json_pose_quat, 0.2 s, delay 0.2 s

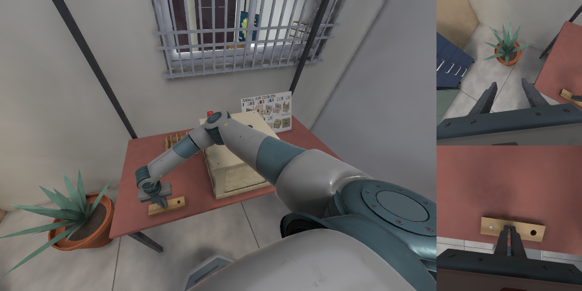R 513 65 36, 0 0 -100, -21 -98 0, 8. L 460 485 373, 38 17 -91, 42 -91 0, 69. Base. Camera 123 -36 776, 61 -33 -72, -47 -88 0
{"right": {"position": [0.513, 0.065, 0.036], "rotation": [0.001, -0.994, 0.105, -0.002], "gripper": 0.008}, "left": {"position": [0.460, 0.485, 0.373], "rotation": [0.045, -0.954, -0.210, -0.211], "gripper": 0.069}, "base": [0.000, 0.000, 0.000]}

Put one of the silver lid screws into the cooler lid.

{"right": {"position": [0.513, 0.064, 0.070], "rotation": [0.002, -0.994, 0.105, -0.003], "gripper": 0.000}}
